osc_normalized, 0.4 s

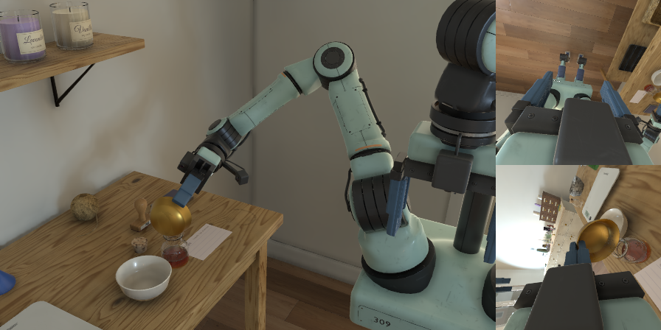R 126 -530 961, 95 11 -28, -17 -55 -82, 5. L 296 -24 1154, 0 0 -100, 0 -100 0, 94. Camera 803 8 1470, -78 -44 -45, -49 87 0

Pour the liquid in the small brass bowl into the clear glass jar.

[0.114, 0.016, 0.012, -0.200, 0.337, 0.113, 1.00, 0.000, 0.000, 0.000, 0.000, 0.000, 0.000, -1.00]
